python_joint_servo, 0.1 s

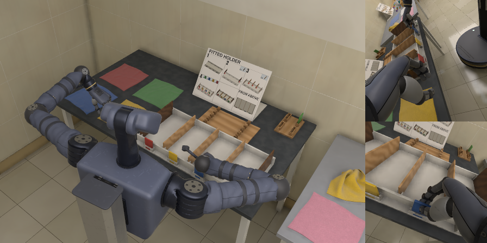R joints 77 48 -103 132 -157 71 -64, 454 -91 75, 10 34 -94, 99 -16 4, 0, tips 15 38 124, 23 53 125, 8 53 126, -10 43 56, -22 42 51. L joints 73 78 -68 80 123 -94 -86, 449 450 184, 0 0 -100, 2 100 0, 26, tips 15 -27 124, 23 -68 125, 6 -67 125, -10 -40 66, -21 -39 59. Torso joints 679. Base. Camera -591 -513 1336, 67 34 -66, 46 -89 2
right.servo_j([1.347, 0.834, -1.805, 2.311, -2.735, 1.234, -1.124])
right.gripper.move(0.000)
right.move_thumb(0.015, 0.038, 0.124)
right.move_index(0.023, 0.053, 0.125)
right.move_middle(0.008, 0.053, 0.126)
right.move_ring(-0.010, 0.043, 0.056)
right.move_little(-0.022, 0.042, 0.051)
left.servo_j([1.278, 1.359, -1.181, 1.404, 2.144, -1.634, -1.508])
left.gripper.move(0.026)
left.move_thumb(0.015, -0.027, 0.124)
left.move_index(0.023, -0.068, 0.125)
left.move_middle(0.006, -0.067, 0.125)
left.move_ring(-0.010, -0.040, 0.066)
left.move_little(-0.021, -0.039, 0.059)
torso.move(0.679)
base.move(0.000, 0.000, 0.000)

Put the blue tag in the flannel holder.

right.servo_j([1.346, 0.834, -1.805, 2.310, -2.737, 1.233, -1.124])
right.move_thumb(0.018, 0.058, 0.116)
right.move_index(0.021, 0.044, 0.121)
right.move_middle(0.006, 0.041, 0.119)
